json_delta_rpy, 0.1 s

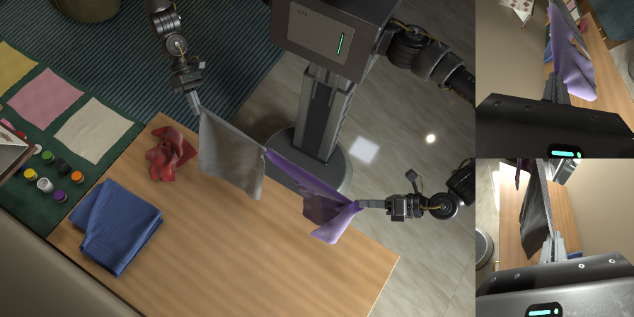R 515 -211 1269, 46 67 -59, 79 -1 61, 3. L 517 369 1267, 31 -86 -42, -59 17 -79, 3. Base. Camera 1091 356 2482, -37 -27 -89, -54 84 -3

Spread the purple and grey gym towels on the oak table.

{"right": {"grip": 0.00}, "left": {"grip": 0.00}}
